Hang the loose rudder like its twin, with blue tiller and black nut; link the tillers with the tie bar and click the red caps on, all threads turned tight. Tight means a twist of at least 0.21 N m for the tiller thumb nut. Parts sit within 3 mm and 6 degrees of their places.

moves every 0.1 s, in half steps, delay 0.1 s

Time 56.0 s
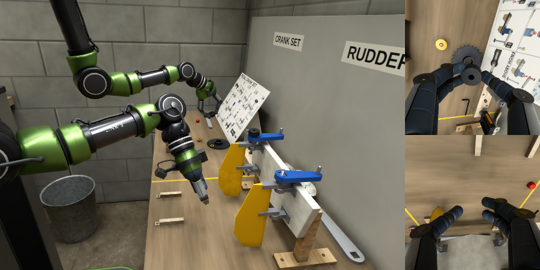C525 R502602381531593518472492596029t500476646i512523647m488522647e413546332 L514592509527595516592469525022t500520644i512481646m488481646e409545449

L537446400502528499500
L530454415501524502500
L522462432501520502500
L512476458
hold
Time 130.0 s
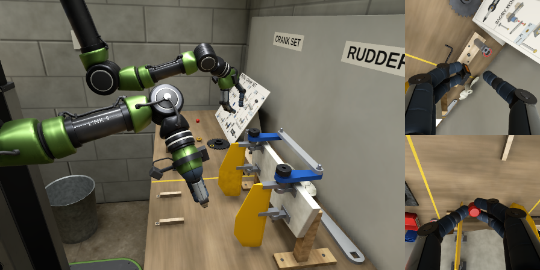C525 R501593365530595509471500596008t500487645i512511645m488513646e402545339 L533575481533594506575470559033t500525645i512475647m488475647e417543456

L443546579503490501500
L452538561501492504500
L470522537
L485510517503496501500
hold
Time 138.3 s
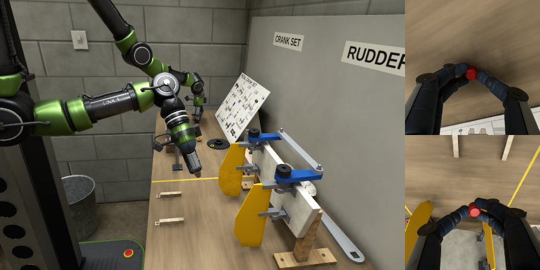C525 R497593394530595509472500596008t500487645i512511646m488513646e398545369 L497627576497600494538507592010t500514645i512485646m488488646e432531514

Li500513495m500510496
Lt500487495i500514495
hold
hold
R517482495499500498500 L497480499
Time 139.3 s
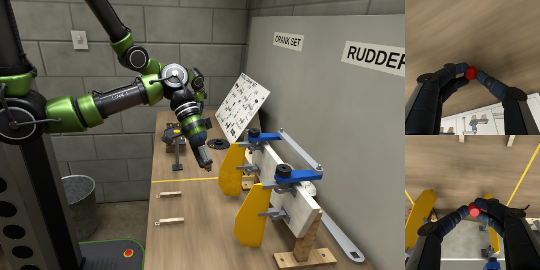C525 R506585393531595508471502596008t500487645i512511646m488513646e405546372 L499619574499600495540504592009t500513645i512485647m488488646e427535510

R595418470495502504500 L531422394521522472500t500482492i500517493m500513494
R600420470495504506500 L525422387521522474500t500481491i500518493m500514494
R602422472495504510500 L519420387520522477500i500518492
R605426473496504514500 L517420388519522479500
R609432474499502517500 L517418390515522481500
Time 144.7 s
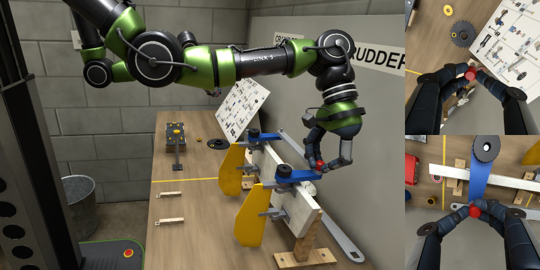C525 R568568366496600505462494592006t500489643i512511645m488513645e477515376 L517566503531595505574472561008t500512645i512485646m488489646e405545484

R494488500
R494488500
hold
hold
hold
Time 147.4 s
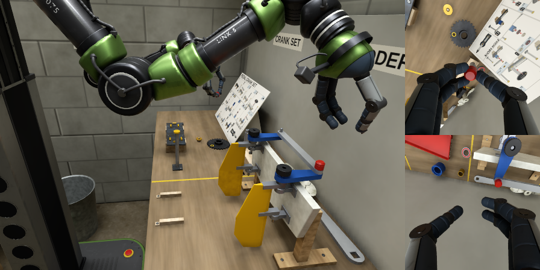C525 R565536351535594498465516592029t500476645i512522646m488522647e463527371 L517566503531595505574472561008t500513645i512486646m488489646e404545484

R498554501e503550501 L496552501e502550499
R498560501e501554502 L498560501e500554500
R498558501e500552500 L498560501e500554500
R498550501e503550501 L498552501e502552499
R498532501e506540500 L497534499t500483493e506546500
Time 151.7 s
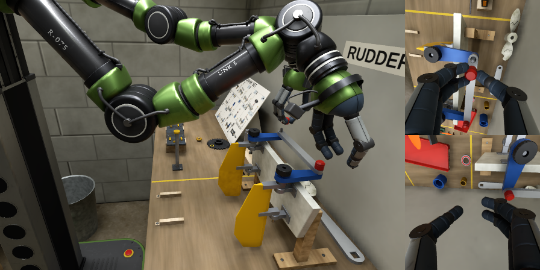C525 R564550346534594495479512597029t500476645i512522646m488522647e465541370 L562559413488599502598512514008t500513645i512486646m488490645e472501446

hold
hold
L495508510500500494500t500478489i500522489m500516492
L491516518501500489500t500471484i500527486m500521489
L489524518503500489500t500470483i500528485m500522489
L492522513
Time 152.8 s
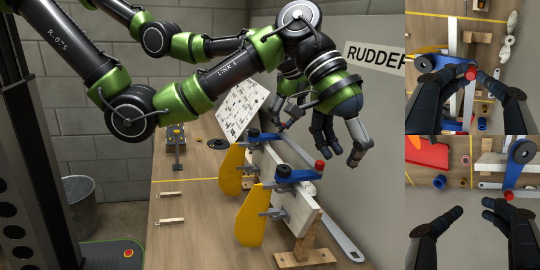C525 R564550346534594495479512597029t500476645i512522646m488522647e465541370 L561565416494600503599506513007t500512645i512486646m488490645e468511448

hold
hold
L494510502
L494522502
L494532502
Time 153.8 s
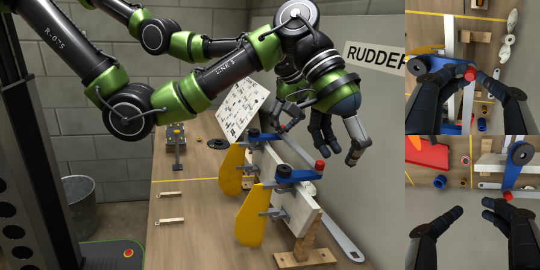C525 R563550347534594495479513597029t500476645i512522646m488522647e465541370 L562568416495600503599505513006t500511644i512485646m488490645e469509448

L492524502
L490514503
L492500502
L490490503
L490490503
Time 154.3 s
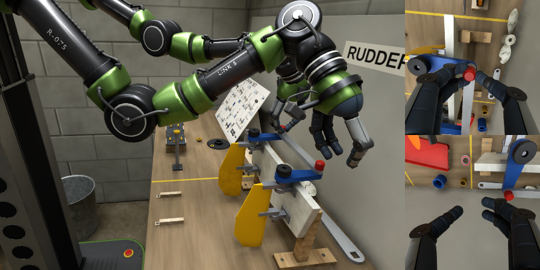C525 R564550347534594495479512597029t500476645i512522646m488522647e465541370 L562567416494600503599506513006t500510643i512485646m488490645e469510448

L490490503
hold
hold
hold
R473492500t500496500i500505500m500505500 L492490502t500477488i500521491m500517491
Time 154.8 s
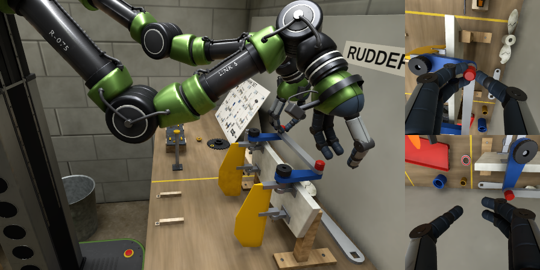C525 R564550346534594495479512597029t500476645i512522646m488522647e465541370 L562567416494600503599506513006t500511644i512485647m488490646e468512448

R449486497500502500500t500487500i500513500m500513500 Lt500492497i500507498m500506498
R418482494t500479500i500521500m500521500 Lt500501500i500499500m500499500
R399478492t500479500i500521500m500522500 L492486502t500502500i500498500m500498500
R384478493498502501500t500485500i500515500 L492472502t500502499i500496500m500496500
R380476492 L490452501500498500500t500502499i500496500m500495500
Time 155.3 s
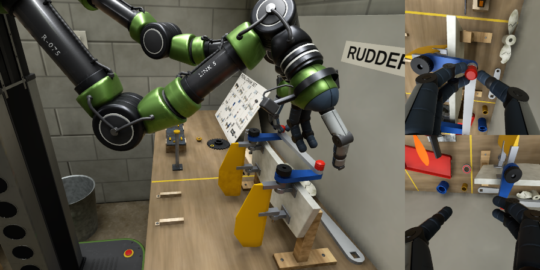C525 R551547345534594495480512597070t500456646i512543647m488543647e458546370 L561566416494600503599506513013t500515645i512483647m488488646e468512448

R377478491 L473436496t500512500i500489500m500484500
R379478488498500501500 L455430489499496503500t500521501i500482500m500478500
R380480486i500501500 L426432486499494503500t500527501i500475499m500473500
R389480487501500502500 L403440487498494501500t500524500i500478499m500476500
R406482488503498501500 L386454492497496499500
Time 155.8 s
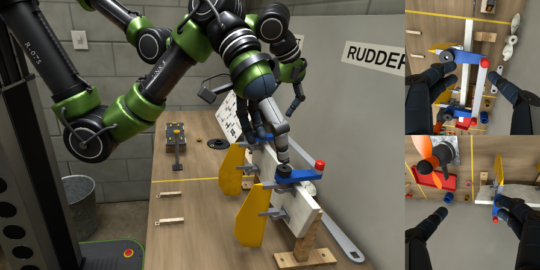C525 R525543342535594494480514597080t500451646i512547647m488548647e443553370 L553553414493600502599506516057t500537645i512463647m488464647e465515447

R428486491 L377466501496500495500t500508500i500493500
R455490496 L373476511498502492500
L373484522496504489500
L375486529495504485500
L378486539492504482500
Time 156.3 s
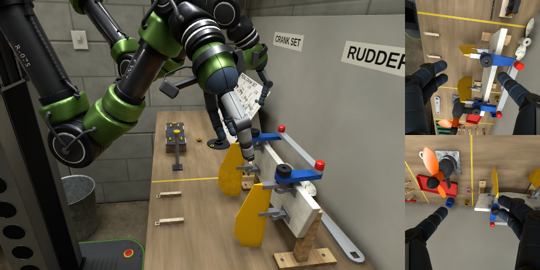C525 R514541340534594495479512597080t500451646i512548647m488548647e436556369 L530547413498600500599502516080t500549645i512452647m488453646e449534449

L384480543490504480500
L392476545489502478500
L412474541490502480500
L433478532491500484500
L460486521493500492500
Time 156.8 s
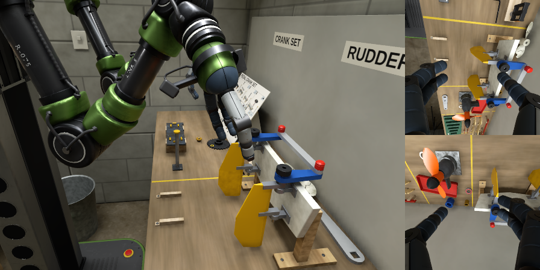C525 R514541340534594495479512597080t500451646i512548647m488548647e436556369 L507543421514599493598487514080t500549645i512452647m488453646e430549457

hold
hold
L499498503500500500500
hold
hold
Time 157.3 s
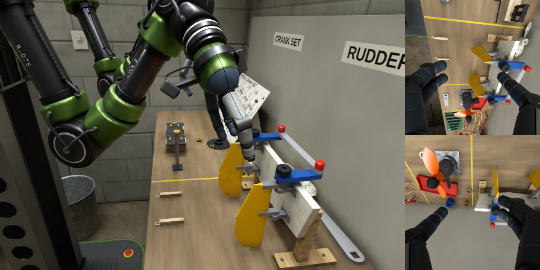C525 R514541340534594495479512597080t500451646i512548647m488548647e436556369 L502541423518598490598484514080t500549645i512452647m488453646e426551460

hold
hold
hold
hold
hold
hold
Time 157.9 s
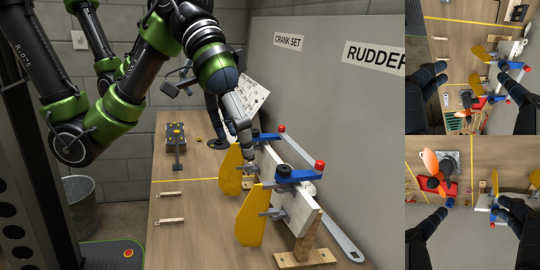C525 R514541340534594495479512597080t500451646i512548647m488548647e436556369 L502541423518598490598484514080t500549645i512452647m488453646e426551460

hold
hold
hold
hold
hold
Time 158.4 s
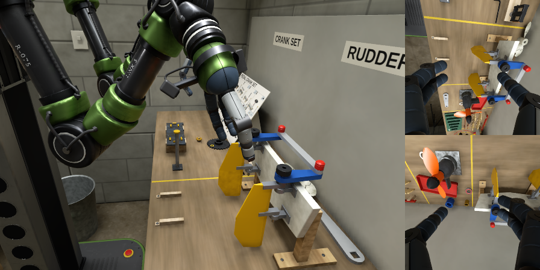C525 R514541340534594495479512597080t500451646i512548647m488548647e436556369 L502541423518598490598484514080t500549645i512452647m488453646e426551460

done
